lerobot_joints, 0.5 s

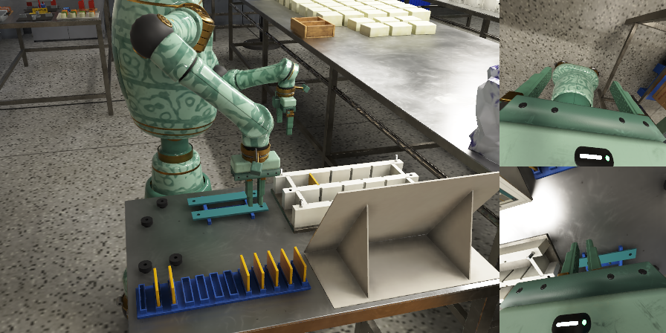R joints 68 120 -105 112 -107 57 66, 144 -591 914, 0 -1 -100, -100 -1 0, 15. L joints 28 -6 -37 87 62 -138 93, 411 13 836, 0 0 -100, 0 -100 0, 110. Torso joints 379. Base. Camera -110 -1563 1545, 21 86 -47, 97 -24 1
{"right_j1.pos": 68.2, "right_j2.pos": 119.6, "right_j3.pos": -105.1, "right_j4.pos": 111.9, "right_j5.pos": -107.4, "right_j6.pos": 57.4, "right_j7.pos": 65.7, "right_grip.pos": 13, "left_j1.pos": 27.6, "left_j2.pos": -6.1, "left_j3.pos": -37.5, "left_j4.pos": 86.7, "left_j5.pos": 62.2, "left_j6.pos": -138.4, "left_j7.pos": 92.8, "left_grip.pos": 100, "t1.pos": 378.7, "forward.pos": 0.0, "left.pos": 0.0, "turn_left.pos": 0.0}

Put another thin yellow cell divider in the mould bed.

{"right_j1.pos": 72.8, "right_j2.pos": 129.0, "right_j3.pos": -115.2, "right_j4.pos": 94.8, "right_j5.pos": -90.3, "right_j6.pos": 54.7, "right_j7.pos": 32.0, "right_grip.pos": 13, "left_j1.pos": 27.6, "left_j2.pos": -6.3, "left_j3.pos": -37.3, "left_j4.pos": 87.0, "left_j5.pos": 62.4, "left_j6.pos": -139.1, "left_j7.pos": 93.1, "left_grip.pos": 100, "t1.pos": 376.9, "forward.pos": 0.0, "left.pos": 0.0, "turn_left.pos": 0.0}
